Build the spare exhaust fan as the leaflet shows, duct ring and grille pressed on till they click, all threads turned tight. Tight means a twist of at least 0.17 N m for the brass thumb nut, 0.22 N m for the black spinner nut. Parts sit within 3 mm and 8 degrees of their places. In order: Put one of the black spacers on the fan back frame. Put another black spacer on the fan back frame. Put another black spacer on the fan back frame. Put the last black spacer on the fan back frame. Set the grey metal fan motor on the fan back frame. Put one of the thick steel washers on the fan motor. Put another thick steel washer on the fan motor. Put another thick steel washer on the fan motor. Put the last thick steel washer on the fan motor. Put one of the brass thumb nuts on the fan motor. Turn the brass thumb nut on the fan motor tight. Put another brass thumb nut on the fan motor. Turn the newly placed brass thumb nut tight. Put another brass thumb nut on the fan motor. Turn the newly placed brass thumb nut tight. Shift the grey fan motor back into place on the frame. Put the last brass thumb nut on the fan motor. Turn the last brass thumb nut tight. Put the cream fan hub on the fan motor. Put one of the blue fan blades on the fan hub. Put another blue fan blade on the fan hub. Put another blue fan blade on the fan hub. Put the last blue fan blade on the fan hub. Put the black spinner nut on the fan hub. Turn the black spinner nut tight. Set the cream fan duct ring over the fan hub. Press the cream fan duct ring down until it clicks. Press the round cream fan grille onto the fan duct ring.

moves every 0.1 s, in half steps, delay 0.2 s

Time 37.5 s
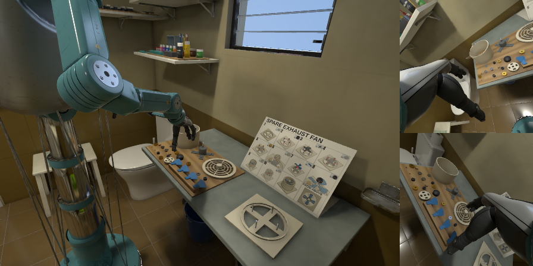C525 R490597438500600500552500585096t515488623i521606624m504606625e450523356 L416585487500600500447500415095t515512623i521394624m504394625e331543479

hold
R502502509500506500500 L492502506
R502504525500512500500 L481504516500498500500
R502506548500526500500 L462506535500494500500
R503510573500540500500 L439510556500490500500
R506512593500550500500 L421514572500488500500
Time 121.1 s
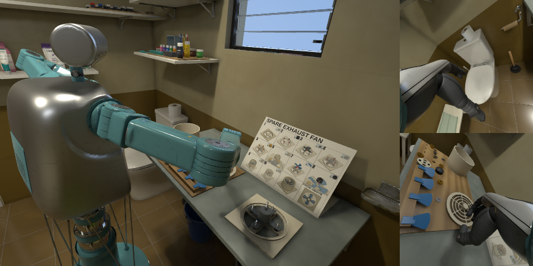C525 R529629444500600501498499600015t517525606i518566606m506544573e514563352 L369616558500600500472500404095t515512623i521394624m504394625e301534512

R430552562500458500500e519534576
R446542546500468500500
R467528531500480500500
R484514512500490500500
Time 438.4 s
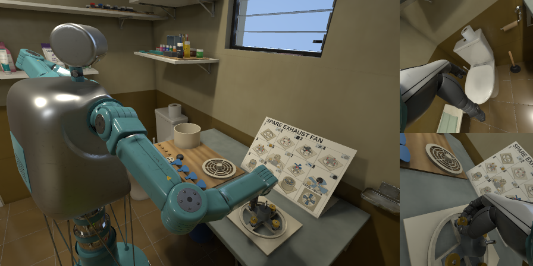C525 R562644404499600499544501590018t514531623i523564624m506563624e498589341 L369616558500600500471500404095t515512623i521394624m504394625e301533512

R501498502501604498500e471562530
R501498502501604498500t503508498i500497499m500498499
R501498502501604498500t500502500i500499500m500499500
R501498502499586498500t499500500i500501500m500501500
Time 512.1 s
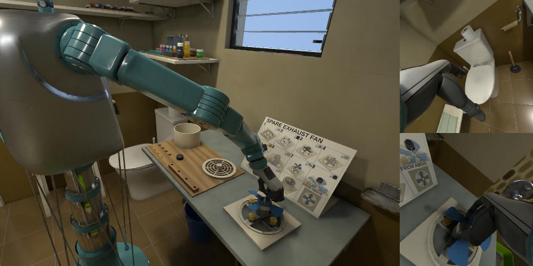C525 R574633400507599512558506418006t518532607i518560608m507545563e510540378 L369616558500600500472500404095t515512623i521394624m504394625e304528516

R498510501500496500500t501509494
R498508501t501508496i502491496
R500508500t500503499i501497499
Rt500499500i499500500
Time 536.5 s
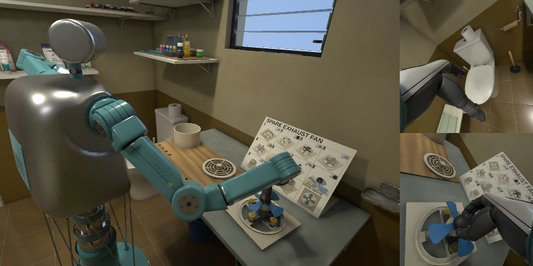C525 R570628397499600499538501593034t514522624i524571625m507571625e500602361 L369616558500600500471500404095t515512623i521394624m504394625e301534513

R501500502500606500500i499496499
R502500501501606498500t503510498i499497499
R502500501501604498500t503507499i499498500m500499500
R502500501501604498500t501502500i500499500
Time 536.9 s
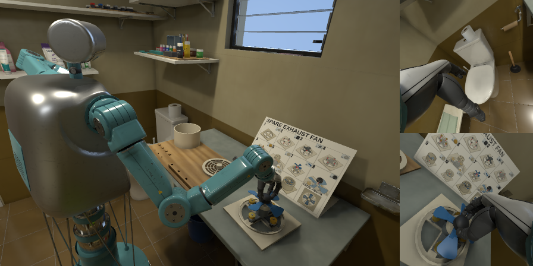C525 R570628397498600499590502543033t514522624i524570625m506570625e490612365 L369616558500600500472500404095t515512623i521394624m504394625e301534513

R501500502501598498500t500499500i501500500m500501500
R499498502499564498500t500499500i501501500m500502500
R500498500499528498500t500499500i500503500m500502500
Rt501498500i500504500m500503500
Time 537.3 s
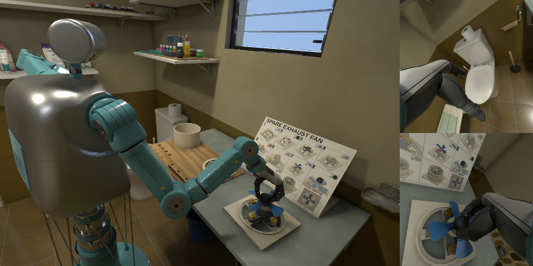C525 R570628397499600501597501476036t513520624i524570625m506571625e489617377 L369616558500600500472500404095t515512623i521394624m504394625e301534513

Rm500502500
Rt501498500
R500498500500478500500t500499500
R500496500500438500500i500501500
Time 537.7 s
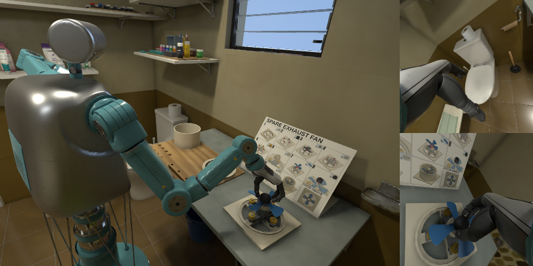C525 R570628397499600500595501470041t514518624i524574625m506574625e489617380 L369616558500600500472500404095t515512623i521394624m504394625e301534513

R501496498500410500500t501500500m500501500
R501498498500400500500
R501498498502398501500e513474445
R500498500502398501500m501501500
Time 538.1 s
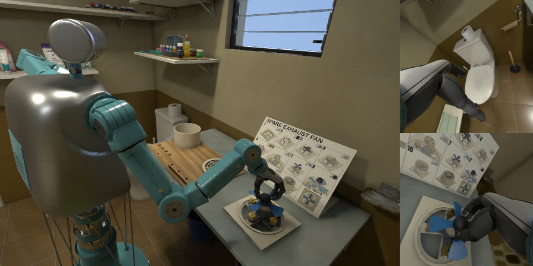C525 R570628397499600499599501516042t514518624i524575625m506575625e488616372 L369616558500600500472500404095t515512623i521394624m504394625e301534513

R500498500502398501500
R500500500502398501500
R502500501502398501500t500505500i500495500m500496500e554444492
R500504500502398501500
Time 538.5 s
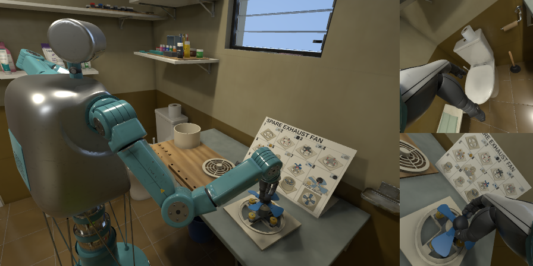C525 R570628397499600499562501578043t515518624i524575625m507576625e493609362 L369616558500600500472500404095t515512623i521394624m504394625e301534513

R500504500502442499500t500501500i499500500m500501500
R501502498501520498500t500504499i499501500m500501500
R500502500498578499500t501507498i499499499m500499499
R498500499500600500500t501511498i500496499m500496499e441560503
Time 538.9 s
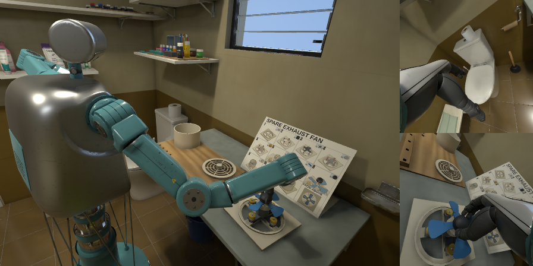C525 R570628397500600500516500599039t515520625i524573625m507574625e503598361 L370616558500600500472500404095t515512623i521394624m504394625e301534513

R499500502502604501500m500496499
R499498502500604500500t502511499i500495500m500496500
R501498502501604498500
R501498502501604498500t503511498i499495499m500497499e479536554
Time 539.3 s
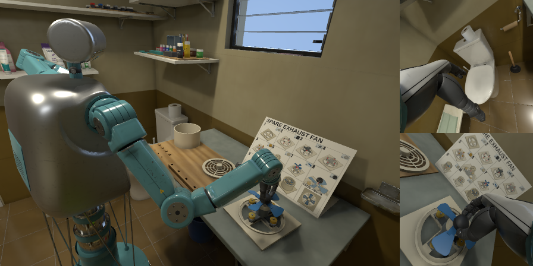C525 R570628397499600500576501565034t513522624i524571625m507571624e493609362 L369616558500600500472500404095t515512623i521394624m504394625e301534513

R501500502501602498500t502506499i500498499m500499499
R501500502498602499500t500500499i500501500m500501500
R501496502498560499500t500499500i500502500m500502500
R501494502501482498500t501499500i500503500m500502500
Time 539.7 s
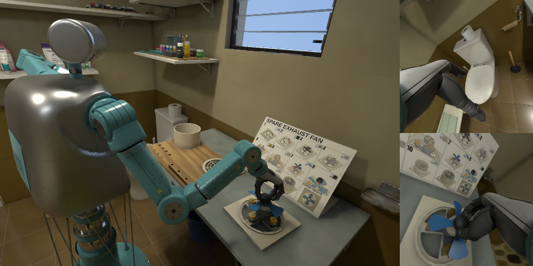C525 R570628397499600500600501498034t513522624i524571625m507570624e488616371 L369616558500600500472500404095t515512623i521394624m504394625e301534513

R502496501500422500500t501499500m500503500
R501496498500400500500m500502500
R501498498500398500500
R502498501501398498500t501499500i500501500
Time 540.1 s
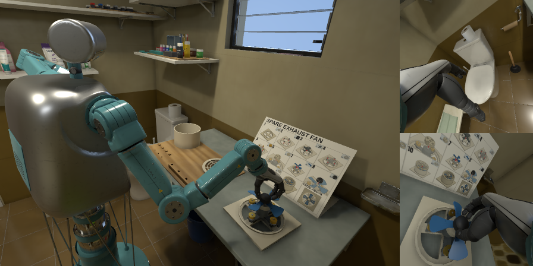C525 R570628397499600500599501516039t513520624i524574625m507573624e488616371 L369616558500600500472500404095t515512623i521394624m504394625e301534513

R502500501501398498500m500501500
R500500500502396501500t501499500e546450481
R500500500502396501500t502500501i500496501m500497501
R500502500502398501500t502504500i500499500m500499500
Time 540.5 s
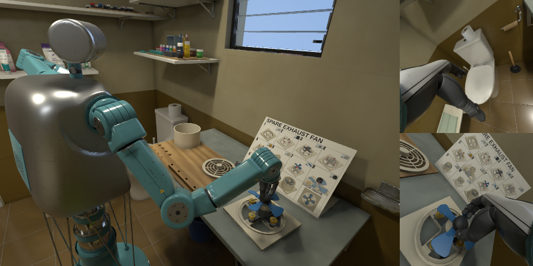C525 R570628397500600499562501578041t513519624i524575625m507575624e493608361 L369616558500600500472500404095t515512623i521394624m504394625e301534513

R501504498500444500500t501502500i500499500m500500501
R501502498500522500500i500499500m499500500
R500502500500578500500t500506499i500496500m500497500
R500500500500600500500t501511498i499494499m500495498e440562500
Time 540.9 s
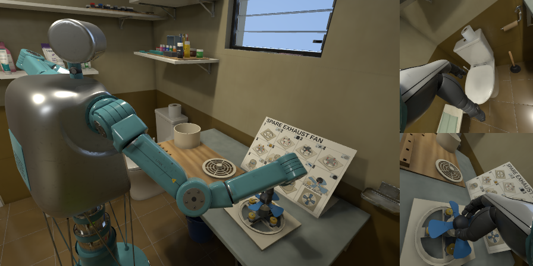C525 R570628397500600499516501599039t515519624i524573625m507574625e503597361 L369616558500600500472500404095t515512623i521394624m504394625e301534513

R500500500500604500500t501511498i499494499m500495499
R500500500501602498500t502511498i499493499m500495499
R500498500501602498500e469540539
R500498500500602500500
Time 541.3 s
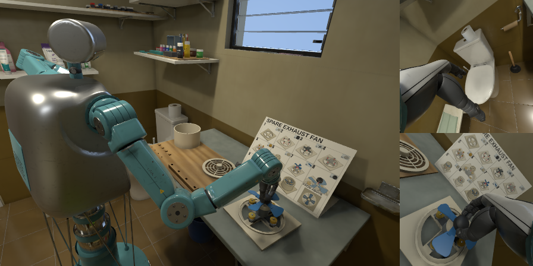C525 R570628397499600500576501565034t514522624i524571625m506571625e493608360 L369616558500600500472500404095t515512623i521394624m504394625e301534513

R502500501498602499500t501505499i499497499m500498499
R502500501498602499500t499500500i499500500m499500500
R499496502498558499500t500499500i500501500m500501500
R499494502498480499500t500499500i500502500m500502500
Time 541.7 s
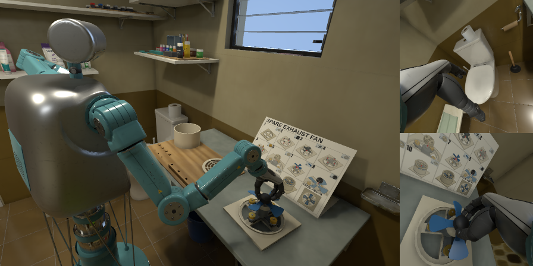C525 R570628397500600500600500497035t515521624i524571625m507570625e488615370 L369616558500600500472500404095t515512623i521394624m504394625e301534513

R500496500500422500500t501498500i500503500m500502500
R501498498500400500500m500502500
R502498501500396500500
R502500501500396500500i500502500m500502500e526464455
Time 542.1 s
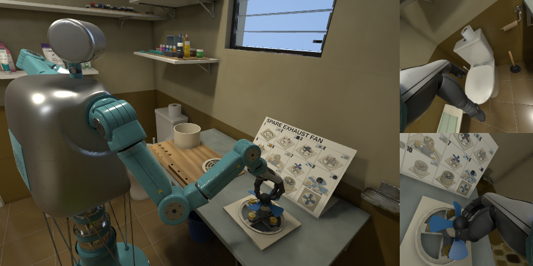C525 R570628397500600500599500515039t514519624i524573625m506573625e488615370 L369616558500600500472500404095t515512623i521394624m504394625e301534513

R500500500500396500500
R500498500502396501500
R500500500502396501500t501501501i500498500m500499501
R500504500502398501500t501505500i500497500m500498500e561436512
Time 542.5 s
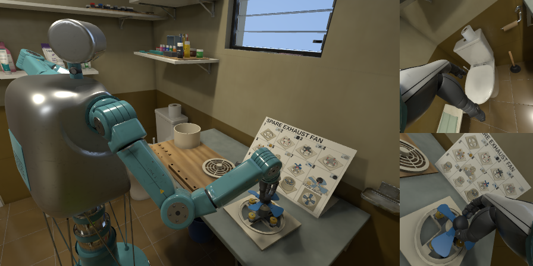C525 R570628397500600499562501578042t514518624i524576626m506575625e493608360 L369616558500600500472500404095t515512623i521394624m504394625e301534513

Rt501502500
R500500500500522500500t500502500
R500500500498580499500t500506499i500497499m500497499
R498500499500600500500t501511498i500495499m500495499
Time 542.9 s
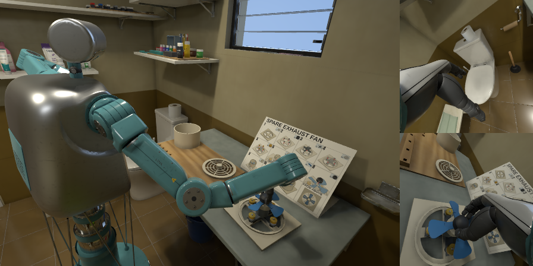C525 R570628397500600500515500599038t515520624i524573626m506573625e503597360 L370616558500600500472500404095t515512623i521394624m504394625e301534513

R500500500501602498500t501512498e447556511
R502500501501602498500t502512498i500495499m500496499
R502498501500602500500m500496499
R501498502500602500500i499495499
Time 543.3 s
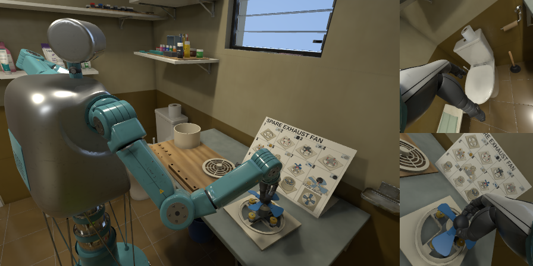C525 R570628397499600499576501565033t514522624i524571625m506570624e493607359 L369616558500600500472500404095t515512623i521394624m504394625e301534513

R501500502501604498500t501506499i499498500m500498500
R501498502501604498500t501500500i500501500m500501500
R501498502498580499500t500499500
R502498501498540499500t501499500i500502500m500502500
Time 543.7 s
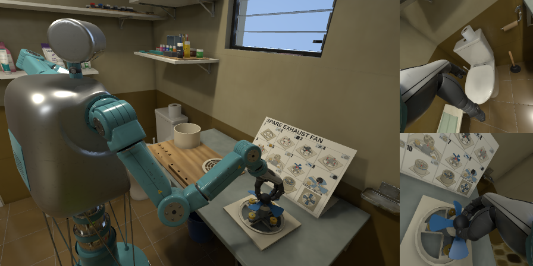C525 R570628397499600501600501497033t513522624i524571625m506570625e488614368 L369616558500600500472500404095t515512623i521394624m504394625e301534513

R502500501498512499500t501499500i500503500m500502500
Rt501499500m500503500
Rt501499500m500502500
hold
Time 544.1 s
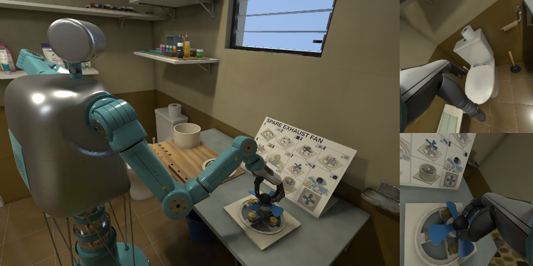C525 R570628397500600500595500470039t513519624i524573625m506572625e490615375 L369616558500600500472500404095t515512623i521394624m504394625e301534513

Rt502500500
R500498500500478500500
R500496500500438500500
R501496498500410500500
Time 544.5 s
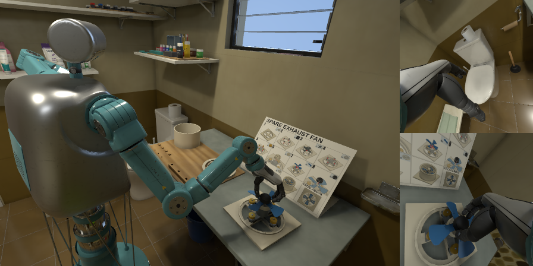C525 R570628397500600500596500471041t514518624i524574625m506574625e490615376 L369616558500600500472500404095t515512623i521394624m504394625e301534513

R501498498500400500500e501482440
R500500500502398501500i500501500m500501500
R499500502502396501500
R500498500502398501500
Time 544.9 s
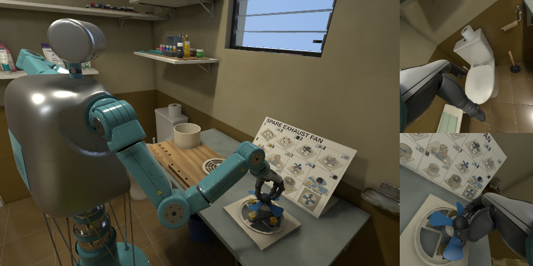C525 R570628397500600499594501534041t515518624i524574625m506574625e489613365 L369616558500600500472500404095t515512623i521394624m504394625e301534513

R501498498500398500500e546450483
R500500500502398501500t500505500i500496500m500496500
R499504502502398501500
R501504498t500501500i500501500m500501500
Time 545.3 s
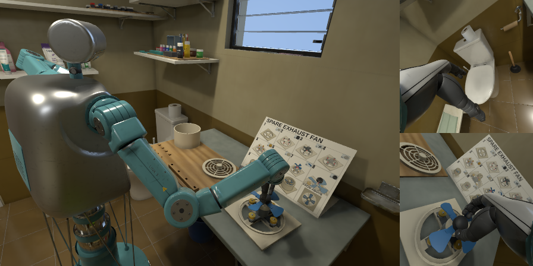C525 R570628397500600499546501589042t515518624i524575625m506575625e496604358 L369616558500600500472500404095t515512623i521394624m504394625e301534513

R502502499500520500500t500505499i500501500m500501500
R500502500500580500500t500508499i499499500m500499500e449550489
R498500499500600500500t501511498i499496499m500496499
R498500501500604500500
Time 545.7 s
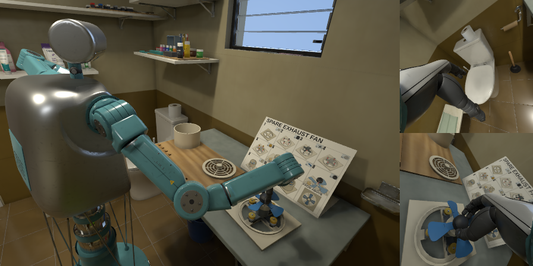C525 R570628397500600499530501595038t514521624i524574625m506573625e502598358 L370616558500600500472500404095t515512623i521394624m504394625e301534513

R499500502500604500500t503512498i500495499m500496499e459550522
R501498502501604498500i500495500
R501498502501604498500
R501498504501604498500t501506499i500498500m500499500
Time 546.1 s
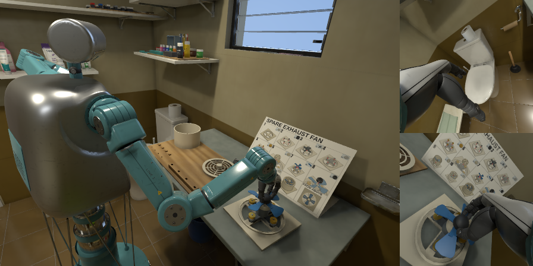C525 R570629397499600499586501550033t513523624i524571625m506570624e491609359 L369617558500600500472500404095t515512623i521394624m504394625e301534513

R501500502501604498500t500500499i500501500m500501500
R503498503501560498500t500499500
R503494503498480499500t501499500i500503500m500502500
R502494501498422499500t502499500m500502500
